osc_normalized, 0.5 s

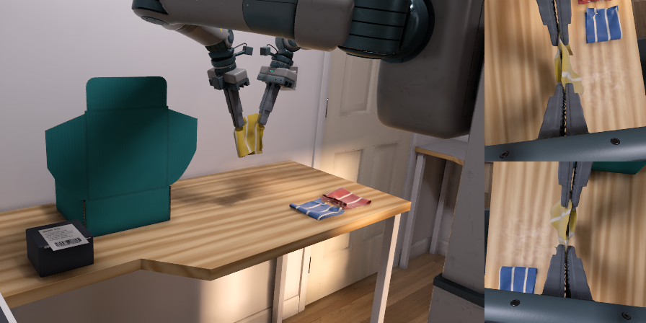R 622 -44 276, 2 34 -94, 99 -11 -1, 3. L 627 46 277, -2 -34 -94, -100 1 2, 3. Base. Camera -410 949 547, 72 -64 -27, -65 -76 6

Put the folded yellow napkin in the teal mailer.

[-0.009, -0.011, 0.004, 0.002, -0.003, 0.000, 1.00, -0.008, -0.011, 0.005, 0.002, -0.003, 0.000, 0.91, 0.151, 0.088, 0.000]
